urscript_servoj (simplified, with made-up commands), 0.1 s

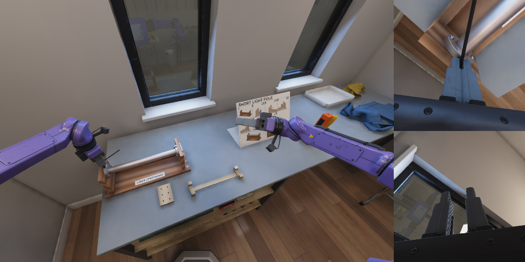R joints 101 66 66 95 27 -55 -51, 568 -171 380, 27 96 -5, -71 24 66, 22. L joints 107 74 63 96 63 95 -42, 487 437 198, -1 3 -100, -57 -82 -2, 3. Torso joints 841. Base. Head 0 45. Camera 130 -1 760, 71 0 -71, 0 -100 0
right: servoj([1.7625, 1.1460, 1.1511, 1.6656, 0.4746, -0.9520, -0.8900])
right: rq_move(195)
left: servoj([1.8598, 1.3001, 1.0928, 1.6826, 1.0985, 1.6613, -0.7410])
left: rq_move(246)
set_torso([0.841])
set_base([0.000, 0.000, 0.0000])
set_head([0.0007, 0.7848])

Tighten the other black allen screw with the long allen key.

right: servoj([1.7621, 1.1441, 1.1512, 1.6633, 0.4753, -0.9526, -0.8894])
left: servoj([1.8629, 1.3011, 1.0795, 1.6877, 1.1014, 1.6424, -0.8681])
left: rq_move(255)
